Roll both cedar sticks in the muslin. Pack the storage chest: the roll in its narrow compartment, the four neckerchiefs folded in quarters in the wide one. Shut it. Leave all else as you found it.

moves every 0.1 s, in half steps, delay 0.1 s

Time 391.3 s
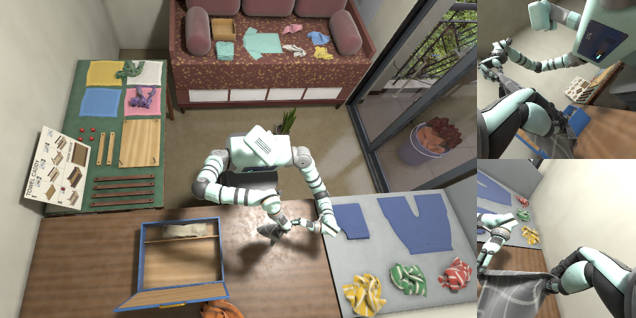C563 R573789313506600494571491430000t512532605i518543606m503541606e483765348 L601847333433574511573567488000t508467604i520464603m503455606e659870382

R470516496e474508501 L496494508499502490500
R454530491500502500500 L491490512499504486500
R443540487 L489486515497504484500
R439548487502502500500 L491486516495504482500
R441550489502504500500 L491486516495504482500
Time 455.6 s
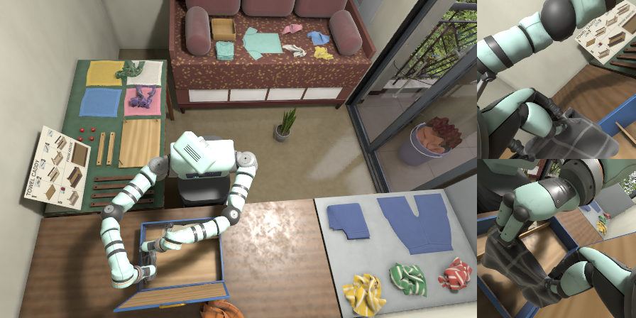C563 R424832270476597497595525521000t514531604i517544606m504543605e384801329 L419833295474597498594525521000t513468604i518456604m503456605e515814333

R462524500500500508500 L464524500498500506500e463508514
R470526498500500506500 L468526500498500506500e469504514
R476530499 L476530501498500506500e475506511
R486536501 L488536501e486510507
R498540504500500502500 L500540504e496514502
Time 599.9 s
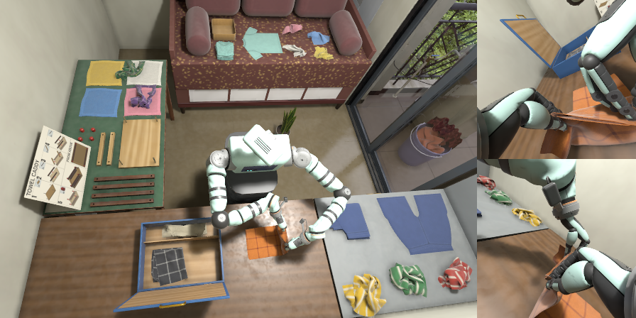C563 R593865332532595497528488405000t511533605i515544606m504542605e505820329 L596867307481598506578512562000t511468606i518459605m504458607e673834373

R446506497508496492500 L442500495501512482500
R448512499509496490500 L444508497501512482500
R448516499509496490500 L446512497501510484500
R448518499508496492500 L446514497501510484500
R450520499508496492500e431514518 L444516497503510482500
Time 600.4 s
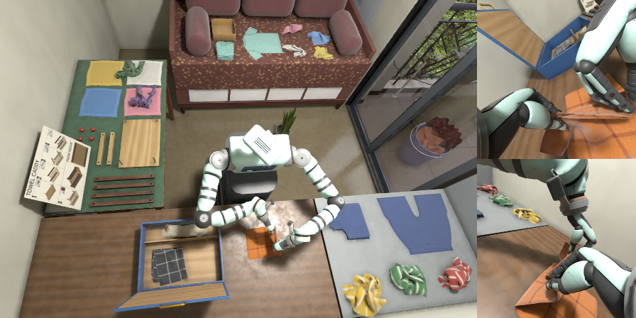C563 R578869330541591507531493405000t512533605i515544606m504542605e480826332 L580870306500600509585496552000t511468606i518459605m504457607e658832357

R452522497508496492500 L446518495503510482500
R454526497508496492500 L450524495501510484500
R458530500508496492500 L454528497501510486500
R464536502508496494500 L460532498501508488500
R470540500506498494500 L464536498501508490500
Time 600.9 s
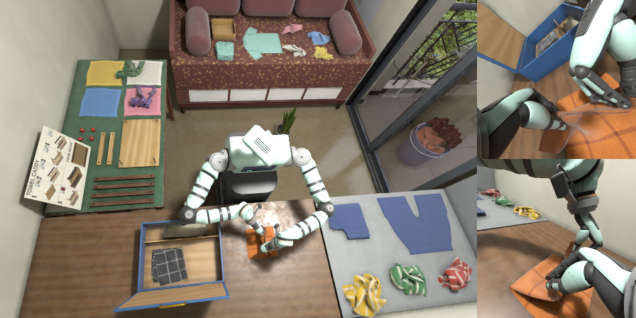C563 R565877330547587515534498406000t512533605i515544606m504542605e463831339 L567878305516598510588481544000t511468606i518459605m504457607e643832349

R476536501504498494500 L472532498501506490500
R480528501504498496500 L478524499500504492500
R488518503504498498500 L484516499500504496500
R494512504 L490508499500502498500
R498506502 L498502500
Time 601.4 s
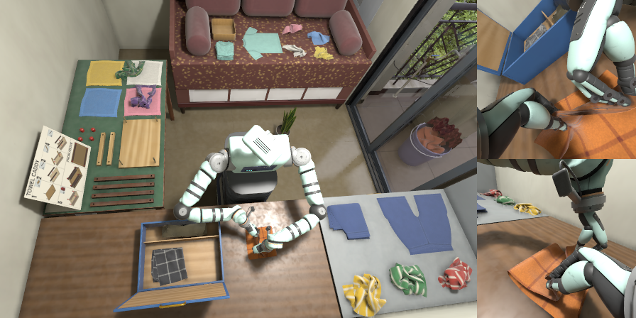C563 R561883329550585518535500406000t512533605i515544606m504542605e457835343 L561884304522597510589476539000t511468606i518459605m504457607e635834346

L502498500500500500500
hold
hold
R500502504500504500500 L500498502500504498500
R498504504500508500500 L496502502502510496500
R496506504500512502500 L494504502502516494500
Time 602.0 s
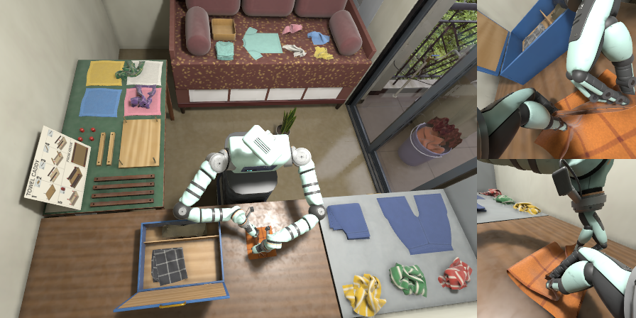C563 R560884329550585518534500406000t512533605i515544606m504542605e456836344 L561885304524597509589474538000t511468606i518459605m504457607e634834346

R494508504500516504500 L492506504503520490500
R494510504500518504500e506514500 L492506504505520490500
R492510502500518502500e506512500 L492504504505520490500
R494508502500514502500e506514502 L494504504502518492500
R496506502500512502500e506514500 L496504504502514494500
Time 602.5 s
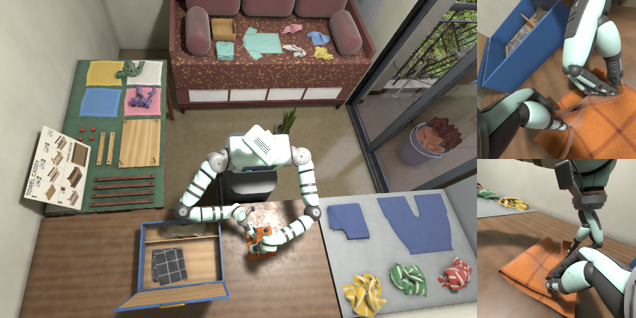C563 R558887329550586510520500402000t512533605i515544606m504543605e457839345 L559887304534594507592466521000t511467606i518459605m504458607e626834344

R498502502500508502500 L498502502502510496500
R500502504500506502500 L498500502500506496500
L500498502500504498500
hold
hold
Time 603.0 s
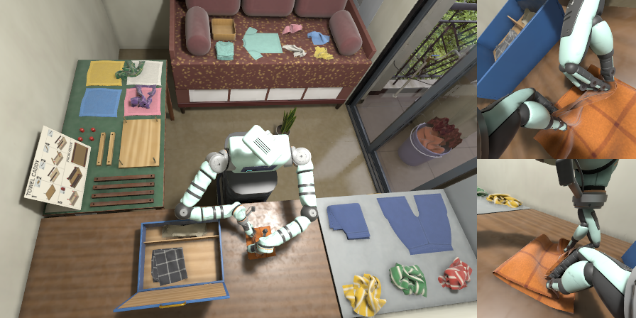C563 R557888329550586507514500401000t512533605i515544606m504543605e458842345 L558889305538592506591462513000t511467606i518459605m504458607e623834344

hold
Rt502514494i502492496m499497498 Lt503482494i499509496m500504497
Rt502500498i502506500m499508500 Lt502498498i500493501m500493499
Rt501487499i502515500m499513500 Lt502509499i499484501m500481501
Rt501484500i501516500m500516500 Lt501515498i499486499m500486499
Rt500485501m500512500 Lt500517499i499485499m500488499
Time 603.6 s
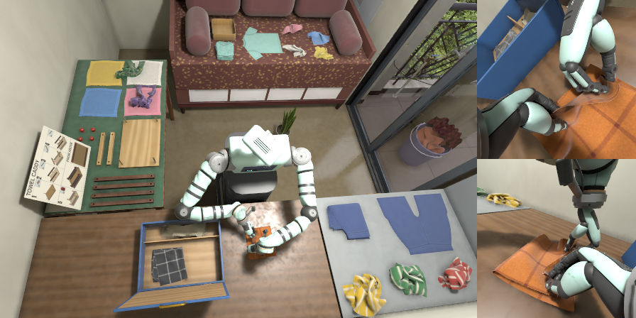C563 R557888329550586507514500401012t513528604i517553606m503552605e458842345 L558889304538592506592462513010t513469605i519449606m503446607e623834344

Rt500493500 Lt500510499i499492499m500496498
Lt500504500m500498500
hold
hold
hold
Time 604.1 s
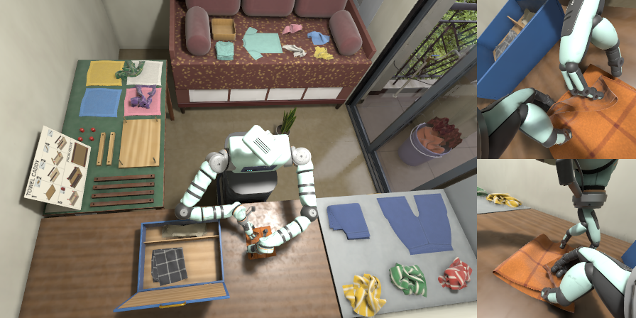C563 R557888329550586507513500401031t513518604i518561605m503561605e458842345 L558889304538592506592462512031t513482604i517439605m503439606e623834344

R500496500 L500496502
R498498500 L498496502
R496498502 L496496502
R494496502 L494496502
R494494502 L492496502
R492492504 L490494499
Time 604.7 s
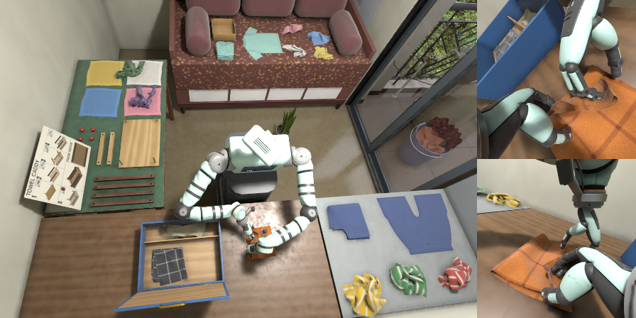C563 R556888328550586507513500401031t513518604i518561605m503561605e457841345 L557888304538592506592462513031t513482604i517439605m503439606e622834344

R482490503 L480492495
R470488500 L468492490
R464484500 L460490490
R464482500 L460486490
R472474500 L468478492
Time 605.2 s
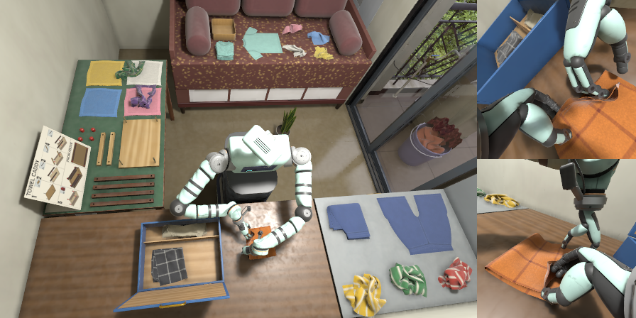C563 R549886328550586507513500401031t513518604i518561605m503561605e450837349 L550887302538592506591462512031t513482604i517439605m503439606e613833343

R482466499 L478468493
R488460499 L488462493
R492458502 L494460494498500502500
R496464500498490504500 L508462496496494506500
R500472498495480510500e496458496 L526464497495486512500
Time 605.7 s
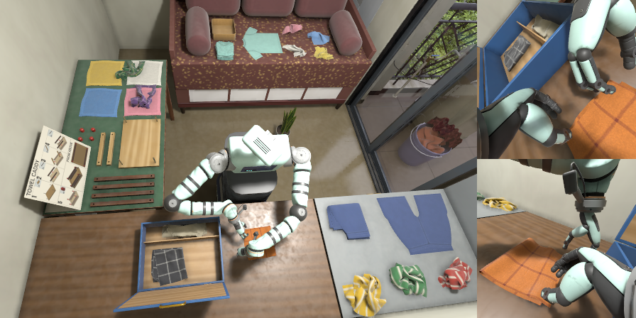C563 R543877328550586507513500401031t513518604i518561605m503561605e445828351 L544879299538593506592462513031t513482604i517439605m503439606e606828342

R504476496495476512500e504458492 L536468498495482516500
R506476496495474510500 L542470498493482518500
R506478496495474510500 L542472500495482518500
R504478496495476512500 L540470500495484516500
R502478498495476512500 L538472500495484516500
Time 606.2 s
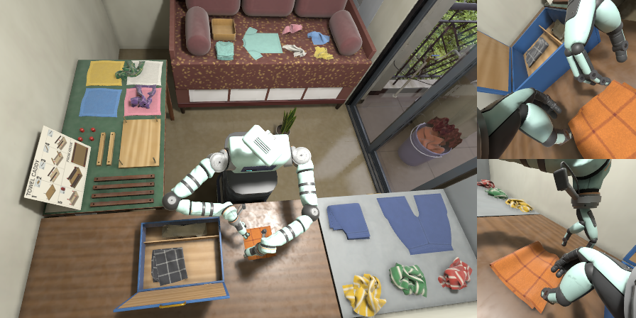C563 R543871327539591513535498406031t513518604i518561605m503561605e445818350 L552871298523597505593476529031t513482604i517439605m503439606e624827343

R504478498495474510500 L538472498495482516500
R506476496495474510500 L540472500495482516500
R506478496495476510500 L540472500495484516500
R504482498495478510500 L536476500495486514500
R504484500496482508500 L528478500497488510500
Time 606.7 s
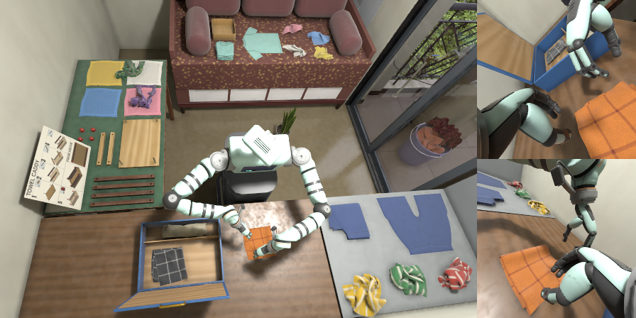C563 R544866325525595517558499419031t513518604i518561605m503561605e447809349 L563864297506600501589494546031t513482604i517439605m503439606e642828348

R502486500498488506500 L518484501498492508500
R502492500500492504500 L512490501498494506500
L506494502
R500496502 L504496502
hold
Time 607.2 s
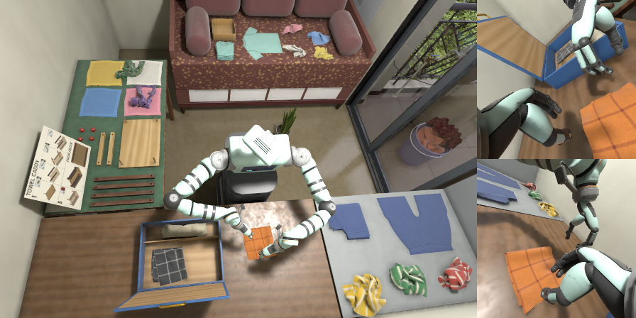C563 R544864325520596517565500424031t513518604i518561605m503561605e448808348 L567861297501600500586500551031t513482604i517439605m503439606e646828349

hold
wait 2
R502498502
R504498502
L502498502
hold
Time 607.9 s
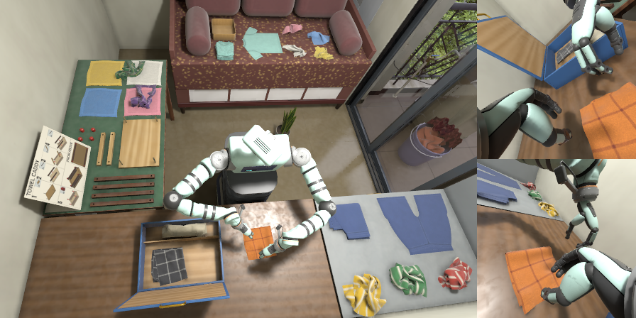C563 R544864325520596517565500424031t513518604i518561605m503561605e448808348 L567861297501600500586499551031t513482604i517439605m503439606e646828349

L502496502
hold
R500498500498498502500 L504496504
R500496496496492504500 L514498509500502500500
R503494490492486504500 L527498514500506500500
R505494486490480507500 L541498518500508500500
R505494482487476509500 L549500523500508500500
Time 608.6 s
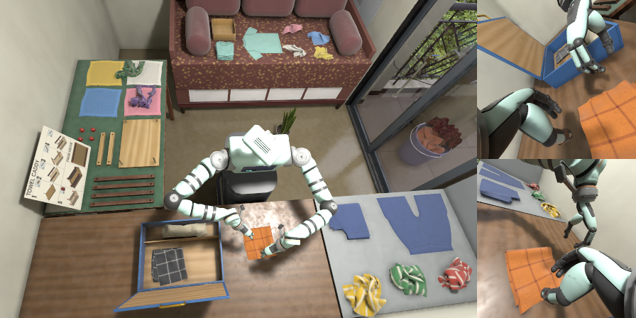C563 R544864323517597515570499428031t513518604i518561605m503561605e449807347 L570861298501600500587499549031t513482604i517439605m503439606e649828351

R505494480487474509500 L553500523500510500500
R503494478487474509500 L551498523500510500500
R503494478487474509500 L551500523502510500500
R505494480487474509500 L549500525502510500500
R509494480488474507500e519496487 L541500526500510500500
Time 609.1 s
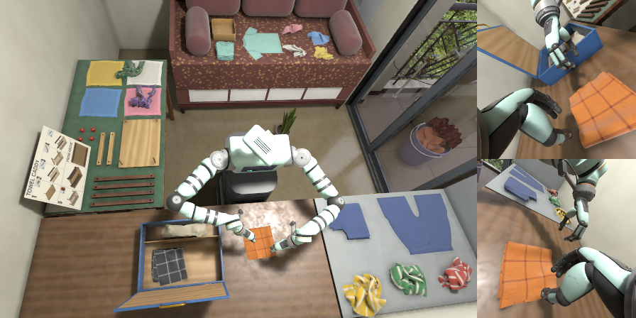C563 R545863317505600507585499447031t513518604i518561605m503561605e452806345 L584862304500600500591500541031t513482604i517439605m503439606e660829358

R513498481490474505500 L533504528500510500500
R521502481494472504500 L518508533502510500500
R529506480498470502500 L504510536500510500500
R533508478500470500500 L500510538500510500500
R533510478500470500500 L498510540502510500500
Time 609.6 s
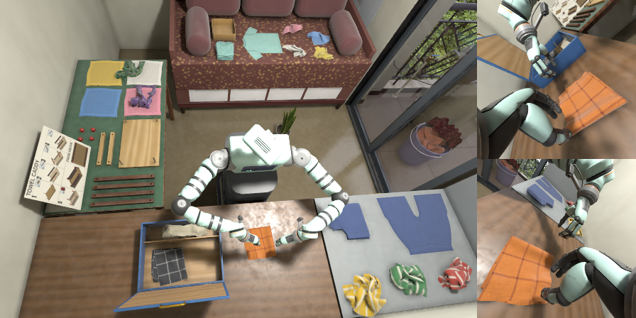C563 R550864311500600500596500472031t513518604i518561605m503561605e459808340 L591864312500600499595500533031t513482604i517439605m503439606e668831365

R533508478498470500500 L498510540502510500500
R533508480498470500500 L498510540500512500500
R533508480500470500500 L498510540500512502500
R533510480500470500500 L498512538500510502500
R537512486498472500500 L494514536500510500500
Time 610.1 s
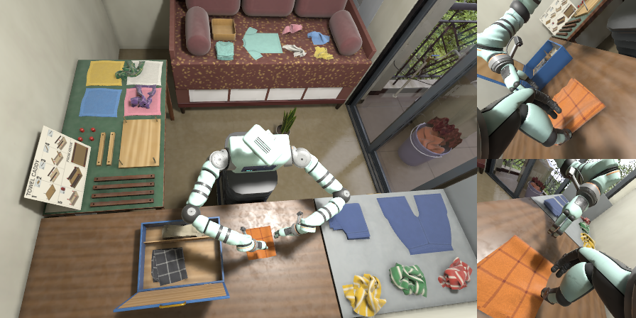C563 R559867304499600501600501501031t513518604i518561605m503561605e471816334 L591868322499600499597501523031t513482604i517439605m503439606e671833370

R540518494498480500500 L488518531502508500500
R548528505498490500500 L483526523
R553536513 L477532515
R557538517 L475536513
R555536517e550520495 L475534511
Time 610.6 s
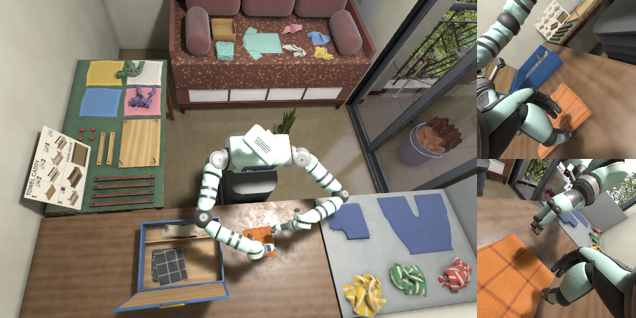C563 R574876303499600500598501517031t513518604i518561605m503561605e489824330 L586876330499600500598501517031t513482604i517439605m503439606e670839371

R545530514e544516496 L479528509
R533520512 L483520509
R522512509 L488512507
R512508509 L492506506
R504502504
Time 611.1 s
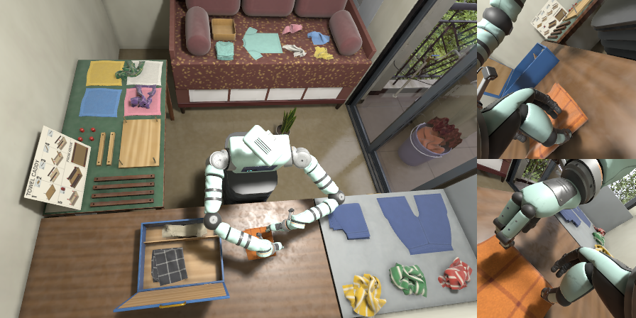C563 R584883306499600500599501517031t513518604i518561605m503561605e496827330 L582883331499600500598501517031t513482604i517439605m503439606e668843370

hold
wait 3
R498496502
R496496502 L498496500
hold
L498498502
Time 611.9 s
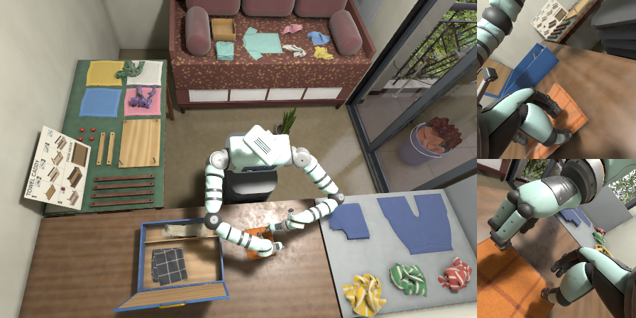C563 R584883306499600500599501517031t513518604i518561605m503561605e496827330 L582883331499600500598501517031t513482604i517439605m503439606e668843370

hold
hold
R500514502 L494516502
R500534502 L492534502
R500542502 L494540502
R500538500500500500500 L496538502
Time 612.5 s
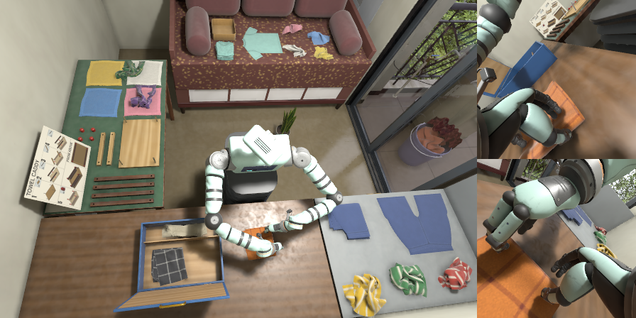C563 R584888306499600500599501517031t513518604i518561605m503561605e497830330 L581888331499600500598501517031t513482604i517439605m503439606e667846370

R500520502 L500522502
R498504504 L500504502
hold
hold
hold
R500498502 L498498502
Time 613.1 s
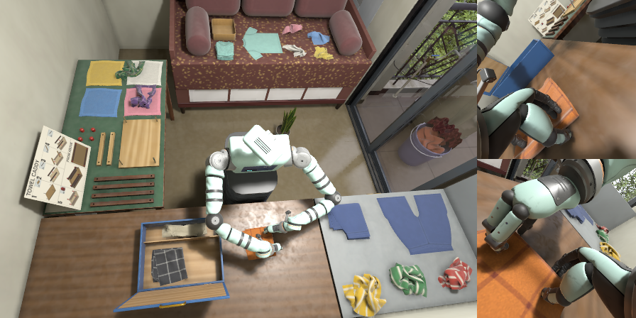C563 R584893306499600500599501517031t513518604i518561605m503561605e498834331 L581893331499600500598501517031t513482604i517439605m503439606e666849372

R500500502 L498500502
R498500502 L498502502
R498500502
L500500502
Lm500499500
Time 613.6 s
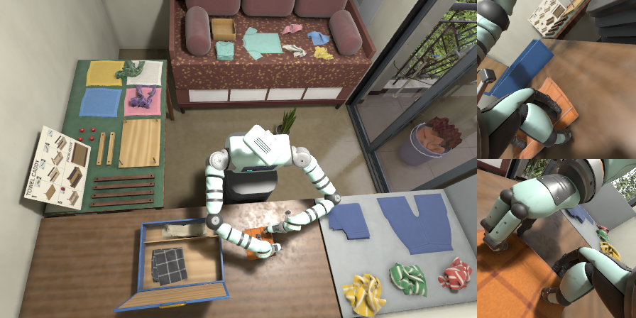C563 R584893306499600500599501517031t513518604i518561605m503561605e498834331 L581893331499600500598501517030t513482604i517439605m503440605e666850372

hold
Rt499500501
Li500501500
R498500502
L498500502
Li501501501
L500502502
Rt500499500
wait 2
Rt500504500i500496500m500497500 Lt500497500i500505500m500503500
R496500502t500505500i500494500m500495500 L498502502t500495500i500507500m500505500
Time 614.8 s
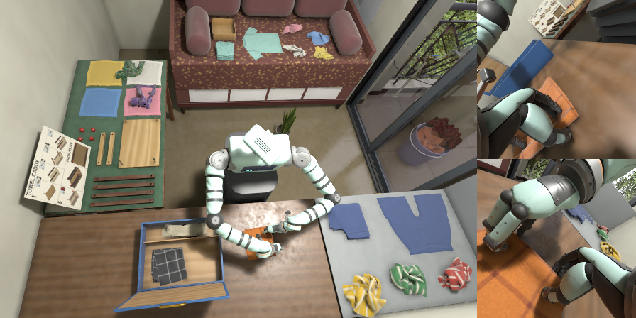C563 R584893306499600500599501517029t513519605i518560605m503561605e498834331 L581893331498600500598502518029t513482604i518440606m503440605e666850372

R494500502t500506500m500495500 L496500502m500505500
Rt500506500i500494500m500495500 L496500502t500496500i500508499m500505500
R496500500t500505500i500494500m500495500 L496502502t500496500i500508499m500505500
R496500500t500506500i500494500m500495500 L496502500t500496500m500505500
R494502502t499506500i500493500m500495500 L496500500t500496500i500506500m500505500
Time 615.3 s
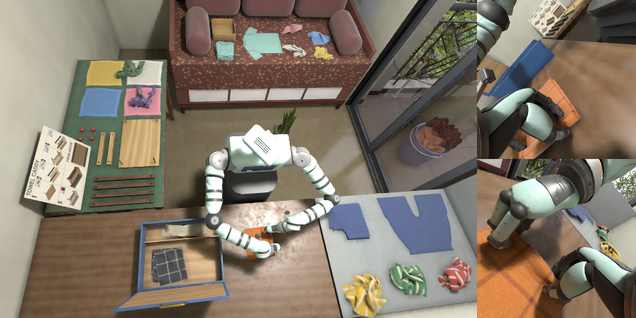C563 R583893305499600500599501517016t513524605i518552606m503553605e497834331 L579893331499600500598501518016t513477605i518449606m503448605e665850371

R494502502t499507499i500492499m500495500 Lt500494500i500506500m500505500
R494502500t499508499i499491499m500494500 L496502500i500507500m500505500
R494502500t500503499i499496498m500494499 L494502500t500498499i500504499m500505500
R492502500m500493499 L494502502m500505500
R492502500m500493499 L494502502m500505500
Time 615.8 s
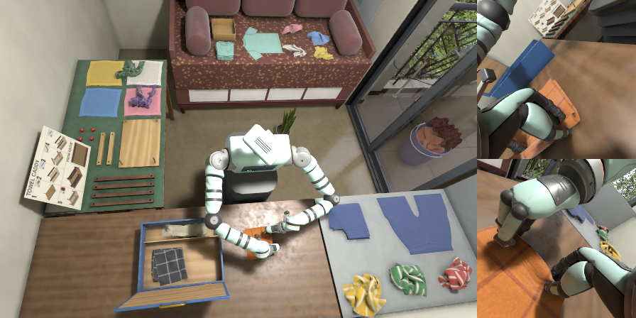C563 R582893305499600500599501517009t513527605i518550606m503548606e496834331 L579893331499600500598501518011t511477605i518452607m503454605e664850370

Ri500497499m500493499 L494500502i500501499m500506500
R494502502t499505499i500496499m501498499 L496500502m500506500
Rt500512496i500492497m501496497 Lt502492499i500504499m500501499
Rt501518494i499488496m501495496 Lt503486497i499508498m501502498
Rt501517494i499488496m500494497 Lt503481495i499512496m501504497
